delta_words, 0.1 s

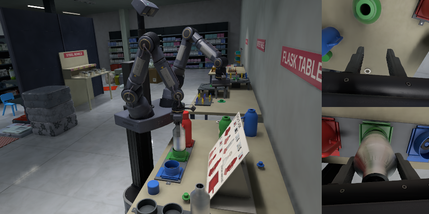R 72 517 1131, 0 100 0, -14 0 -99, 71. L 368 384 1351, 0 100 1, -99 0 16, 42. Base. Camera 690, -2 30 95, 100 6 0

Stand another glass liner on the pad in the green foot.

R left 1 down 2 close 6 L right 0 B500500500
